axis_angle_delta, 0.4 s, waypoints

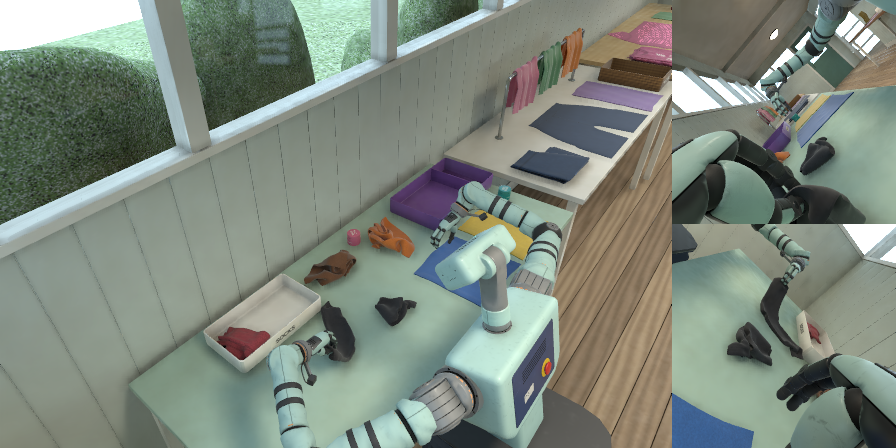R 464 -420 138, 5 17 -98, 30 94 18, 52, tips 12 7 104, 18 72 105, 3 72 105. L 477 178 118, 1 -49 -87, -1 87 -49, 2, tips 13 -35 103, 18 -49 105, 4 -49 104. Base. Camera -195 848 1267, 55 -59 -59, -76 -65 -5

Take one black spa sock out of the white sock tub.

right position: 0.0 0.0 0.0; thumb: 0.0 0.0 0.0; index: 0.0 0.0 0.0; middle: 0.0 0.0 0.0
left position: -0.4 10.3 -8.8; rotation: 1.00 0.02 -0.08 7.4; gripper: 0.0; thumb: 0.1 -1.4 -0.6; index: -0.1 1.0 -0.3; middle: 0.0 0.4 -0.2
